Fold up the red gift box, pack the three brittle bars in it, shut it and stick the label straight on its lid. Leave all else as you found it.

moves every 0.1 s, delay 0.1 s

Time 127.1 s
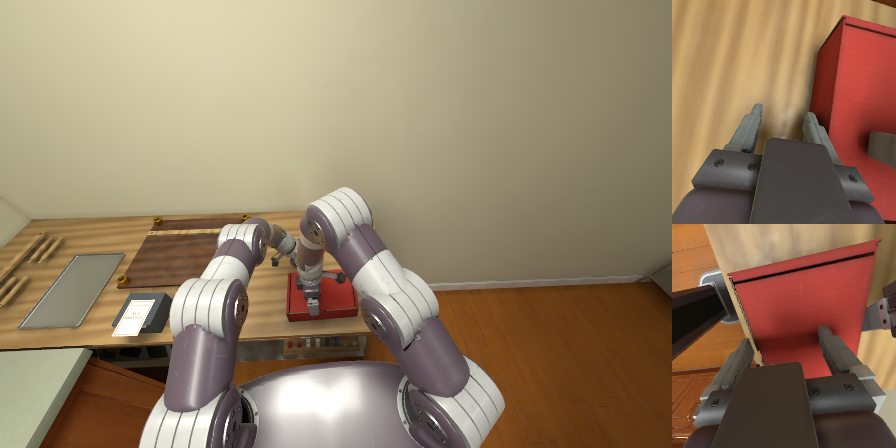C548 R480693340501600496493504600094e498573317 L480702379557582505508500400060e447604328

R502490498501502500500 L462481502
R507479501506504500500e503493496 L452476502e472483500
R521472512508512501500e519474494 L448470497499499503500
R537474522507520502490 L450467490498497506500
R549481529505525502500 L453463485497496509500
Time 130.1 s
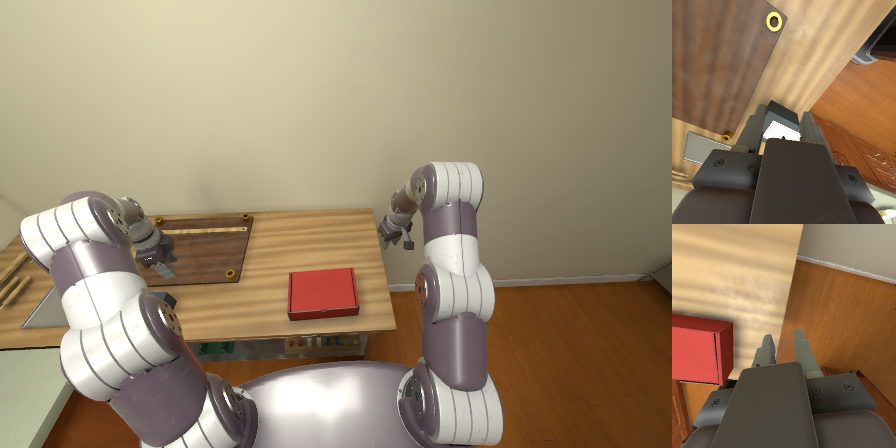C548 R544675380499599513591496541029e543565326 L373658348500600499538499407050e409564301

B467544499
B464548500
B465547500
L502500502 B469542500
R504502502 B476533499
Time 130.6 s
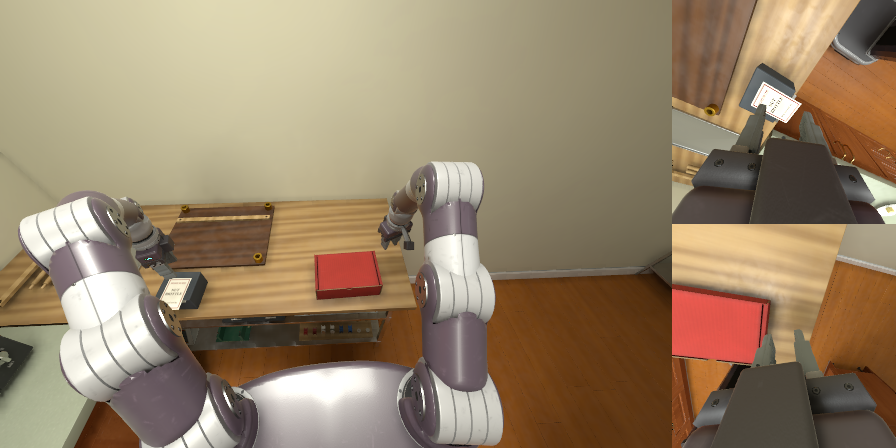C548 R546674382499599514591495541029e547565330 L375658349501600500538500407050e414564305

B484521500
hold
hold
hold
hold
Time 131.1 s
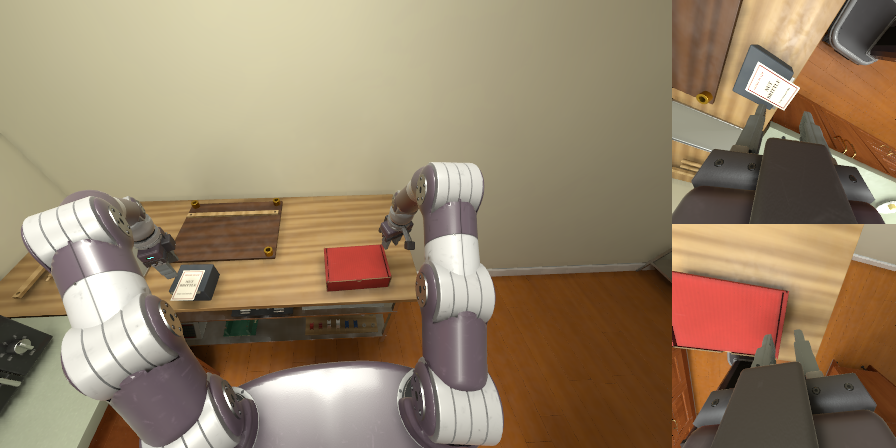C548 R546675382499599513591495541029e544565327 L375658349500600500537500407050e411564303

hold
hold
hold
hold
hold
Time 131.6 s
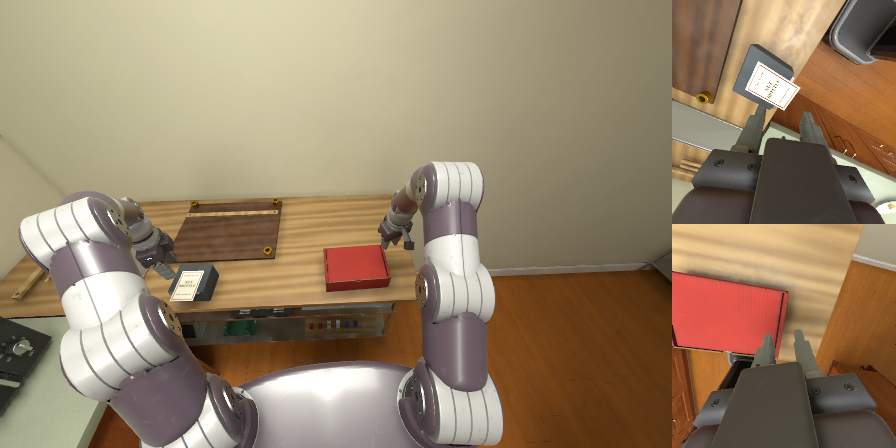C548 R545674381499599513591495541029e544565327 L374658349500600500538500407050e411564302

L503502499505500504500
L503505496511500509500
L504507494518500514500
L505509493523500517500
L506511494526501519500
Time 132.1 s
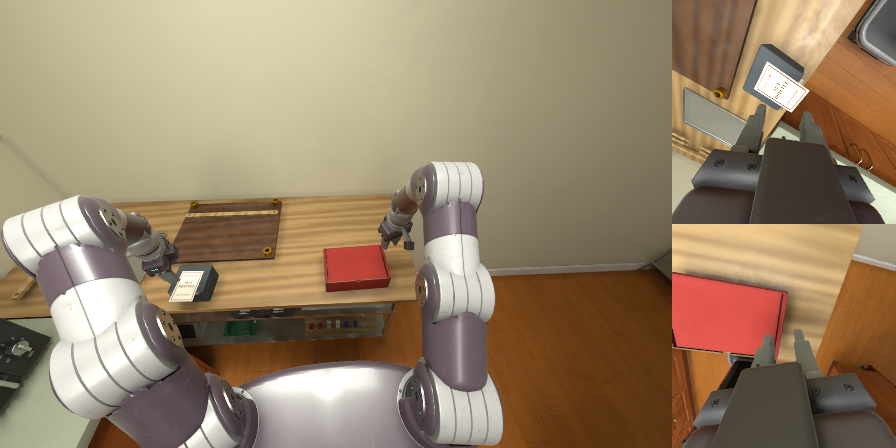C548 R545674381499599513591495541029e544565326 L375661348486597518536522409050e414559297

L505512494526501520500
Re499501501 L503513493527501519500e504515490
L501515491528503516500
L499519486528509510500
L495522482528515504494
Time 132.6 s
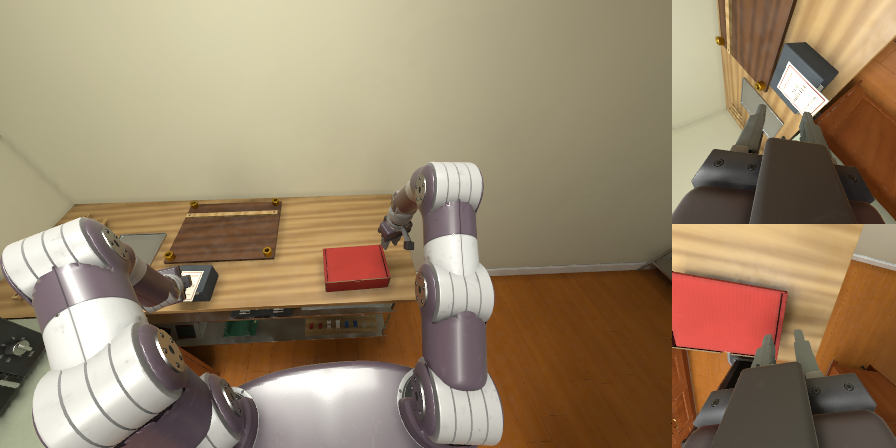C548 R545675381499599513591496541029e543565327 L375669344460570559519570431050e416562290

L493525479528519499500
L491525477527520497494
L491524476526519497500
L492523477524518498492
L494519480519515499500
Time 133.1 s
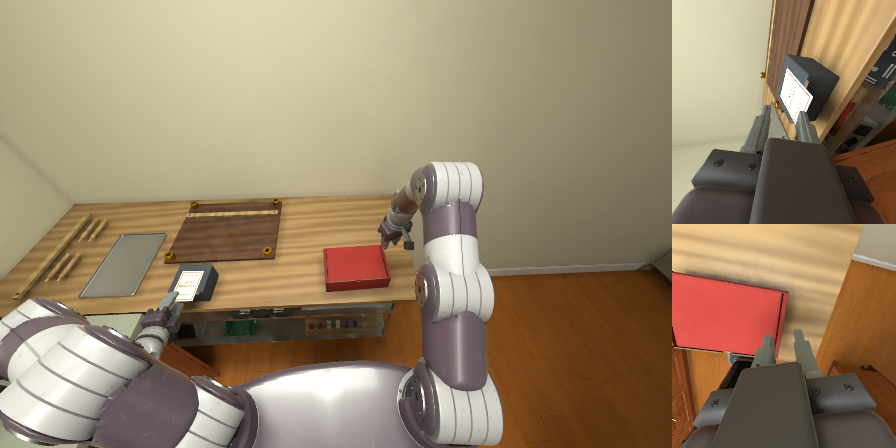C548 R545674381499599513591495541029e544565327 L371682334485533593503594467029e391590278

L496514485514511499500
L498507492
L500502497502502500500
L501499499
hold
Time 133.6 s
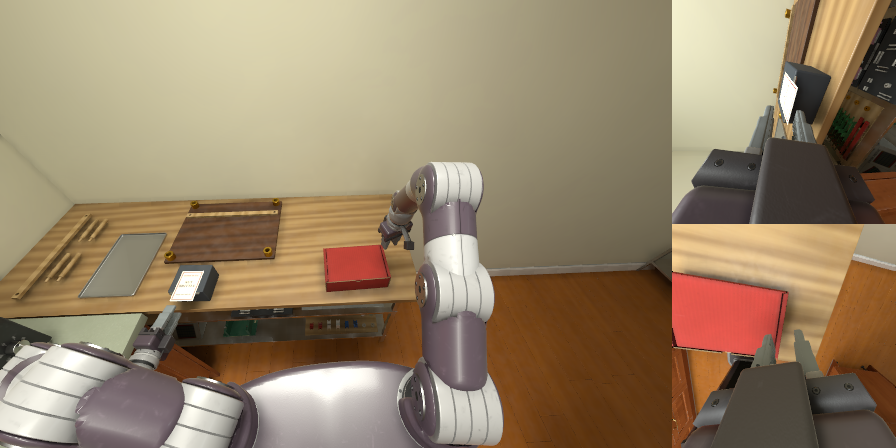C548 R545674382499599513591495541029e544565327 L369687329499518598500598482029e382609269

L501500500501499500500
L500505506503499500500
L500510514505500500500
L500511523505500500500
L500509527503499500496
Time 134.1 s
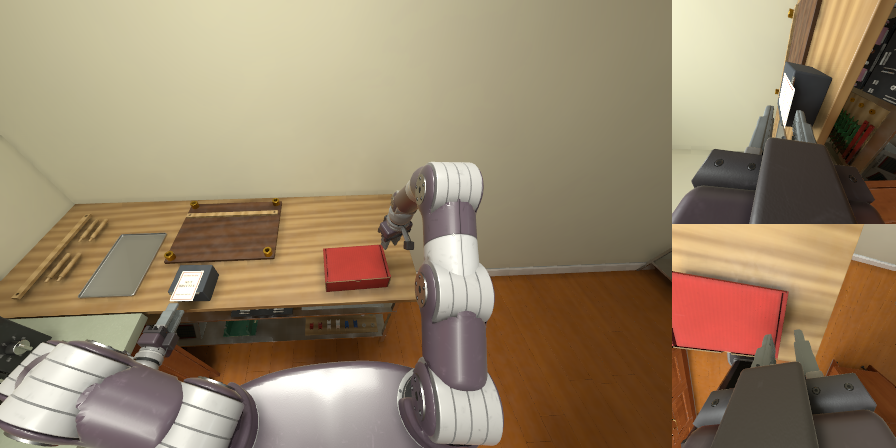C548 R545674382499599513591495541029e544565327 L369690333499513599500599487029e382614271

L501505524502499501500
L501501518
L501499510
hold
hold
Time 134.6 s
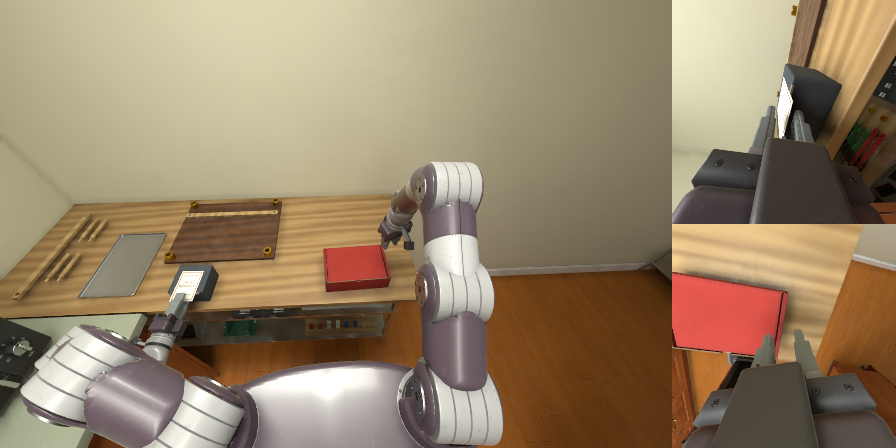C548 R545675381499599513591495541029e544565327 L369692343498510599500599490025e384619279

hold
hold
L501498499500500500475
R501499499
L501498499
hold
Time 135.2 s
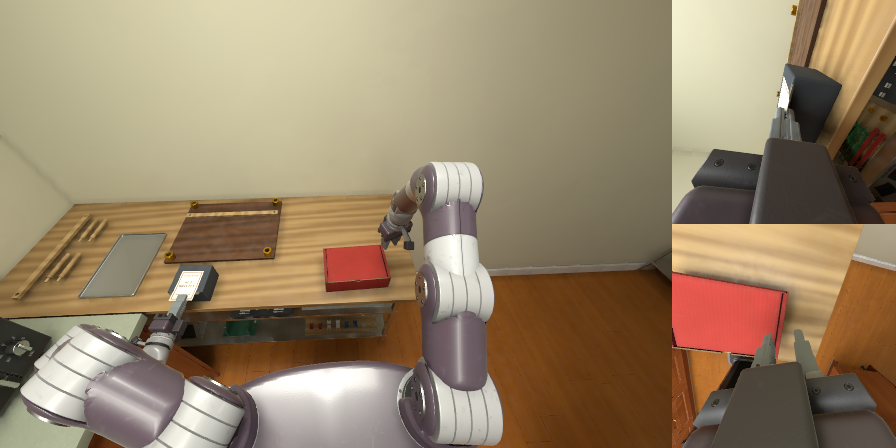C548 R545674381499599513591495541029e544565327 L369692343498510599500599490000e384619279

hold
hold
L501490491498500499500
L501481483497500499500
L501472480497500499500
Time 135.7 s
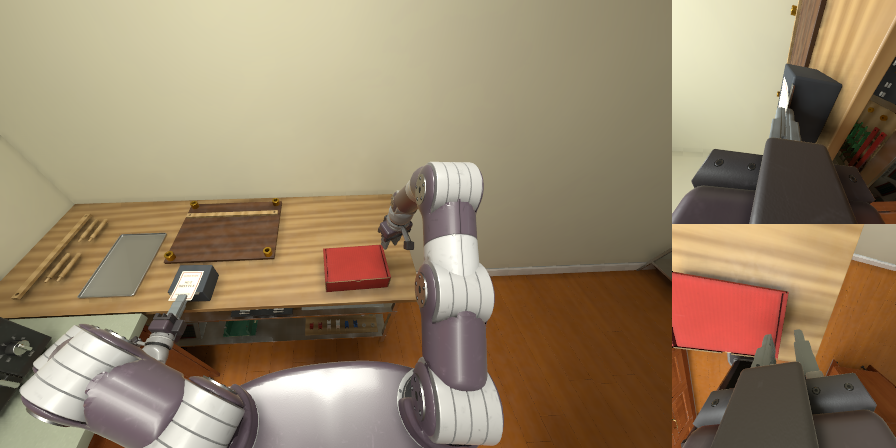C548 R545674381499599513591495541029e544565327 L369691342498511599500599489000e384617278

L504470483497500499500
L517473495497501500500
L533480508498501500500
L545485518499500500500
L551489523500499500500
